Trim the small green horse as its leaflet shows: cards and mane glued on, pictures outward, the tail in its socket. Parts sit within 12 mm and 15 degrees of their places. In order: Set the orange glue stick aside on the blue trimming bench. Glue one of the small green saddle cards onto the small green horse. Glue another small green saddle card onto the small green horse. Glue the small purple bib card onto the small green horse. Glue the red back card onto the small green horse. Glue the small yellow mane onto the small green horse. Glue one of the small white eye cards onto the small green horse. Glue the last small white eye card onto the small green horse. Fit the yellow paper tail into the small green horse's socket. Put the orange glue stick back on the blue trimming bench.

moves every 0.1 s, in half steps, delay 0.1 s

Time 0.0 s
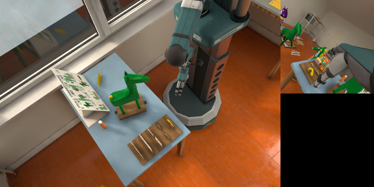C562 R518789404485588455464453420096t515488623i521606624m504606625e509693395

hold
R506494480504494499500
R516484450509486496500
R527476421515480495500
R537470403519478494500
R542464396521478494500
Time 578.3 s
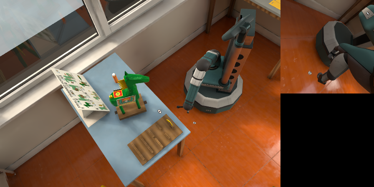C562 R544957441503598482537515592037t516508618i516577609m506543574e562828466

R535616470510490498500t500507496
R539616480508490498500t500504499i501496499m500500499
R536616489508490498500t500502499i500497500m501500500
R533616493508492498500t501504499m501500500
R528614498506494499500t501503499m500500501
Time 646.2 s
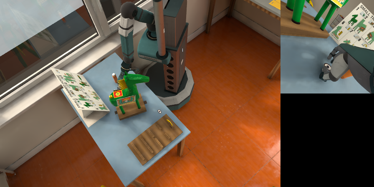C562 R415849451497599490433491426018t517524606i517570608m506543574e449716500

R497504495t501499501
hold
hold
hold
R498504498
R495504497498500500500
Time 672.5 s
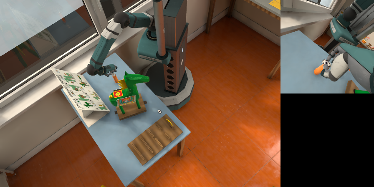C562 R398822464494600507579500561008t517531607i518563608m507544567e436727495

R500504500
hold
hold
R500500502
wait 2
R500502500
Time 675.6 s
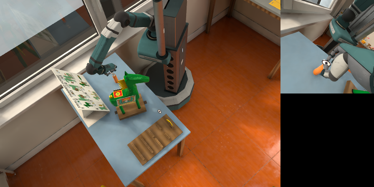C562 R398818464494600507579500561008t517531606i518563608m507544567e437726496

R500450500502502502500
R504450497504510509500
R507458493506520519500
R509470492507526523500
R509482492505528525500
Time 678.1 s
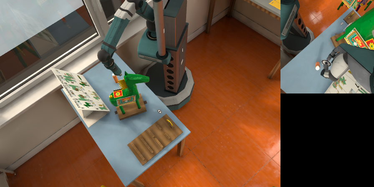C562 R410796455466578553556562444008t517531606i518563608m507544567e458708508

R510492490489536508500
R510490490489536508500
R511490492489536506500
R511490492489538506500
R510490490489538506500
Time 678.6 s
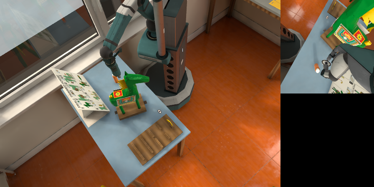C562 R414794452480581555524559423008t517531606i518563608m507544567e462705512

R512492489489536504500
R513490491489536504500
R511490492488536502500
R510490490488536502500
R510490490486536503500
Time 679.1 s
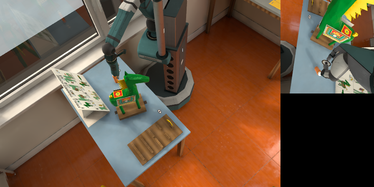C562 R417792449496586551493550414008t517531606i518563608m507544567e465703516

R511490492486536501500
R511490492486536501500
R510490490485536499500
R512488489485536499500
R513488491485536497500
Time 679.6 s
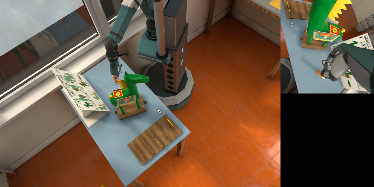C562 R421789446511592538463539416008t517531606i518563608m507544567e469701521

R511490492485536497500
R510490490485534497500
R511490492485532497500
R507492496489520498500
hold
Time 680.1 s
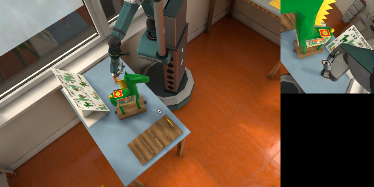C562 R424786442523595519439529427008t517531606i518563608m507544567e472700526

hold
hold
R504496497493514497500
R509490492487530495500
R511488492484534493500
R511490494482534491500
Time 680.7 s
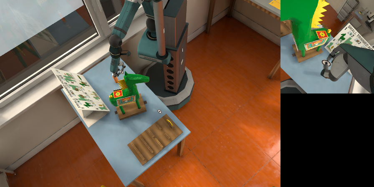C562 R425785441527596511431527433008t517531606i518563608m507544567e474699528

R511490492482534491500
R513488493482534491500
R513488493482532489500
R513488491482532489500
R511488492480532490500
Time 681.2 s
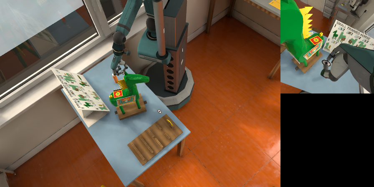C562 R429782438534593485414524454008t517531606i518563608m507544567e478699534

R511488492479532488500
R513490493481530488500
R513490493481530486500
R515488493479530486500
R514488491479528486500
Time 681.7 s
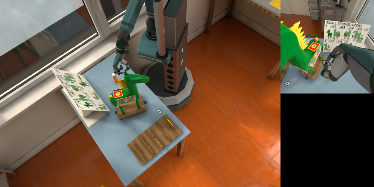C562 R432779435536583457407528476008t517531606i518563608m507544567e481698539

R513490491480528484500
R513490493480528482500
R515488493478526482500
R515488493478526482500
R515488493478526480500
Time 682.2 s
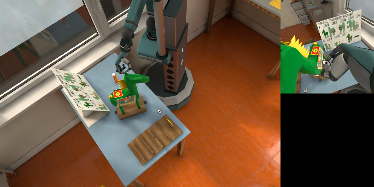C562 R435775432532567433408539495008t517531606i518563608m507544567e483698544

R515490493478524480500
R514488491478524480500
R514488491477524478500
R514488491479522478500
R515490493479522476500
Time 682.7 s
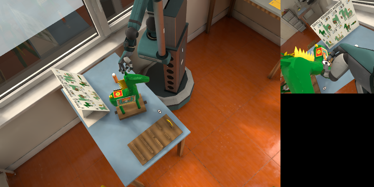C562 R438771429526547415416555505008t517531606i518563608m507544567e485699548

R514488491477520476500
R516488491477520476500
R517488492478518474500
R516488491478518474500
R516490491478516474500
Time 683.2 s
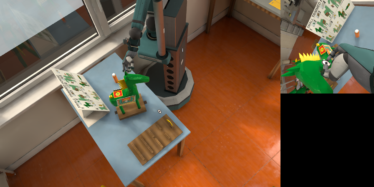C562 R442767426514520403434575506008t517531606i518563608m507544567e485699550

R517490492478516472500
R519490492478514472500
R519490492478514472500
R516492491483512475500
R514492491485508478500
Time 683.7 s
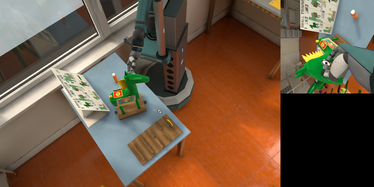C562 R446763423501497400457590497008t517531606i518563608m507544567e485699551

R513494491489506484500
R511496492491504487500
R510498490494502491500
R508498490496500493500
R505500493
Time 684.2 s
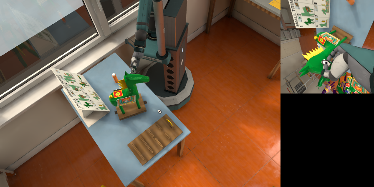C562 R449761421494487401470595490008t517531606i518563608m507544567e484699550

hold
hold
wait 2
R502498498
R503498495
R503500493
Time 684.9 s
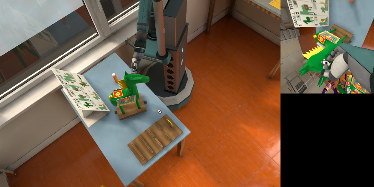C562 R449761420494487401472595489008t517531606i518563608m507544567e484699549

R503500493
hold
R501500496500498502500
hold
R502500498
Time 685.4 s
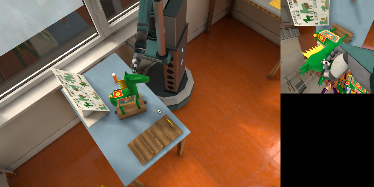C562 R450761418495487401471595489008t517531606i518563608m507544567e483699548

hold
R500500498
R500500498
hold
hold
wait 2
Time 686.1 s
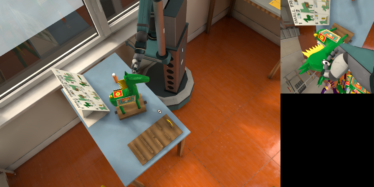C562 R450761418495487401471595489008t517531606i518563608m507544567e483699547

hold
hold
R502500498
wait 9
R500500498502500500500
hold
hold
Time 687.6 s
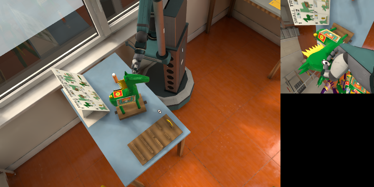C562 R450761417495488401471595490008t517531606i518563608m507544567e483699547

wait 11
Rt500502499m500499501
hold
Rm500500502
hold
Ri500498500
hold
hold
hold
hold
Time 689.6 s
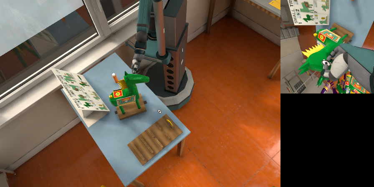C562 R450761417495488401471595490008t517531606i518563608m507544569e483699547

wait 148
Rt500501500i500499499
Rt501500500i500499500
Rt500498500i500502500
Rt499495501i499505500
hold
R502500500t499497500
Rt500499499
hold
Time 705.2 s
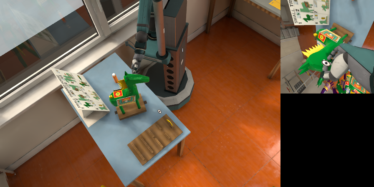C562 R450761417495488401471595490014t516527607i517568608m507544569e483699547

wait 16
R498500502
hold
R499500504
R497500507498502500500m500500502
R498498509m500500504
R498500511t501499500
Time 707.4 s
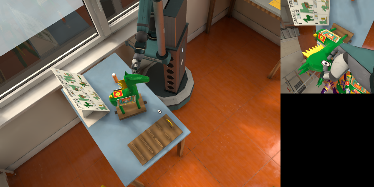C562 R450761418495488401471595490015t516526606i517568608m507544569e483699548

R497502513500502500500m500500503
R495500515
R495498515500502498500
R495500515498502498500
R497502513498502500500
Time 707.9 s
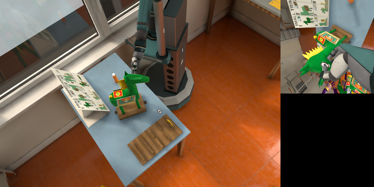C562 R449761421494487401471595489015t517526606i517568608m507544574e484699551

R496500509
R497498505
hold
hold
R486514509511500506500t500499500i500501499
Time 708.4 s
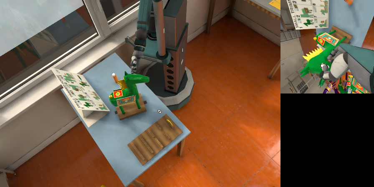C562 R448761423492486401471595489015t517526606i517568608m507544574e485699553

R467528519523500512500
R453540530534498518500
R440548545543496522500
R433554563549494521500
R432556575551492518500
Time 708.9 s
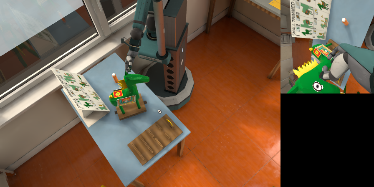C562 R437772432495514401458589515017t517525606i517569607m507544574e486699551

R433554583552490514500
R434552587549488510500
R435552591546488505500
R438550596545488501500
R440548596542486496500
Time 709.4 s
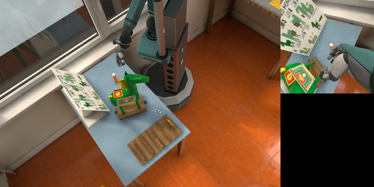C562 R422788455502555417446571546017t517525606i517569607m507544574e488699549

R443546593537486492500
R451540581529490492500
R460530565521492492500
R475518540513494493500
R487506517
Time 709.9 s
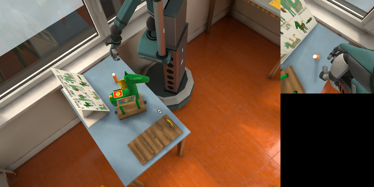C562 R411799475515575436445560558017t517525606i517569607m507544574e483698541

hold
hold
hold
hold
R498500502
hold
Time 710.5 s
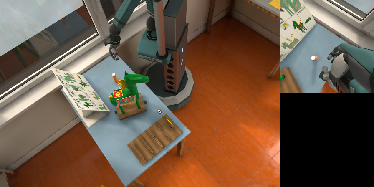C562 R410800476516576437445560558017t517525606i517569607m507544574e482698540

hold
hold
B498500499
B491500496
R500500500 B480500492
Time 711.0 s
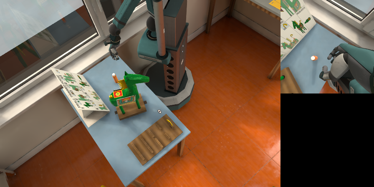C562 R410800477516576437445560558017t517525606i517569607m507544574e482698540

B469500487
B460501483
B453501479
B446501478
B440501475
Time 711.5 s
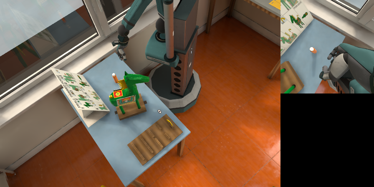C562 R426800473512576436449560562017t517525606i517569607m507544574e499698534

B435502473
B433502472
B433502473
B434502473
B437502474
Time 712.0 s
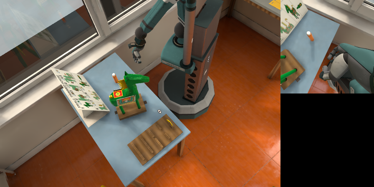C562 R452800465505576435456560567017t517525606i517569607m507544574e530698518

B442501476
B447501479
B455501481
B464501484
B473500489
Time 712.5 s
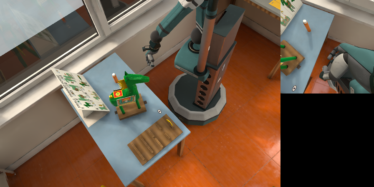C562 R473800456499576435462560570017t517525606i517569607m507544574e556698501

B483500494
R500500500500500500500 B493500497
B499500501
B501500506
B500500511
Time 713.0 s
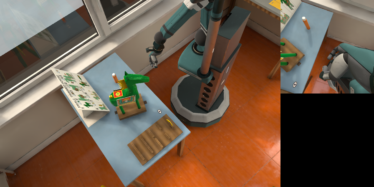C562 R477800454498576435463560571017t517525606i517569607m507544574e563698497

B500500516
B500500520
R500500500 B500500525
B500500529
B500500534
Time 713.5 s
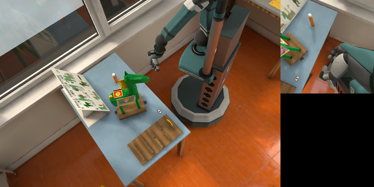C562 R480800447503576435457560568017t517525606i517569607m507544574e562698496

R500500500 B500500538
B500500542
B500500546
B500500549
B500500553
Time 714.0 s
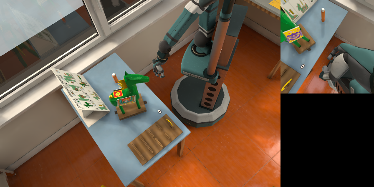C562 R487800432513576436447560560017t517525606i517569607m507544574e561698494

B500500557
B500500561
B500500563
R502500498 B500500567
B500500569
